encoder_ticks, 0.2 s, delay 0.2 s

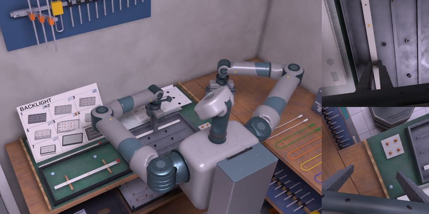R joints 115 69 -113 120 -82 86 -101, 489 -395 127, 0 0 -100, 49 87 0, 128. L joints 88 12 -94 93 -93 85 -8, 583 -34 33, 0 0 -100, -100 -1 0, 17. Torso joints 647. Base. Camera -651 701 1393, 65 -41 -64, -51 -86 2
3358,2829,760,3416,1112,3025,898,128,3045,2182,976,3103,994,3018,1952,17,647,0,0,2048

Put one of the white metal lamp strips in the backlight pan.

3358,2829,760,3416,1112,3025,898,128,3042,2181,973,3102,989,3015,1951,0,647,0,0,2048
